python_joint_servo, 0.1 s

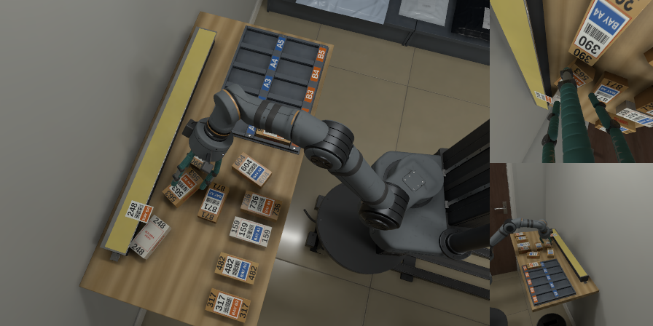R joints -43 63 37 62 9 80 -3, 707 69 23, 40 37 -84, -62 -56 -55, 80. Torso joints 607. Camera 516 374 1028, 3 -34 -94, -99 -10 0
arm.servo_j([-0.752, 1.093, 0.650, 1.076, 0.154, 1.390, -0.055])
arm.gripper.move(0.080)
torso.move(0.607)

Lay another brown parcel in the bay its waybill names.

arm.servo_j([-0.651, 0.936, 0.732, 0.955, 0.151, 1.454, -0.112])
